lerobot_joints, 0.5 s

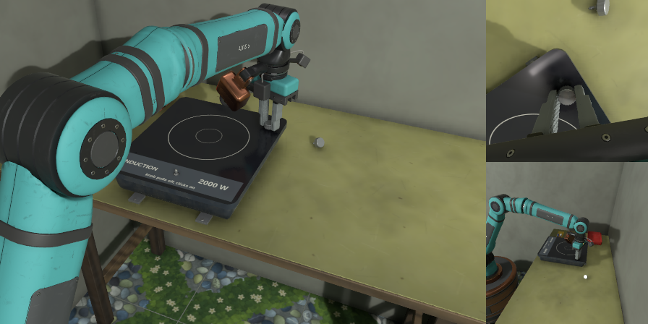R joints -16 25 75 0 80 -167, 868 234 79, 0 0 -100, 6 -100 0, 23. Base. Camera 175 -365 639, 57 56 -59, 71 -70 1
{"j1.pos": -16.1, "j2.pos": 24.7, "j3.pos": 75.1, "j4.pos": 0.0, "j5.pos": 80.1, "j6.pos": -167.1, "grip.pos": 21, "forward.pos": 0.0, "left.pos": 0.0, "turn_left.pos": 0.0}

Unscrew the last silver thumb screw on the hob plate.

{"j1.pos": -16.2, "j2.pos": 24.6, "j3.pos": 75.2, "j4.pos": -0.3, "j5.pos": 79.8, "j6.pos": -166.5, "grip.pos": 32, "forward.pos": 0.3, "left.pos": 0.0, "turn_left.pos": 0.0}
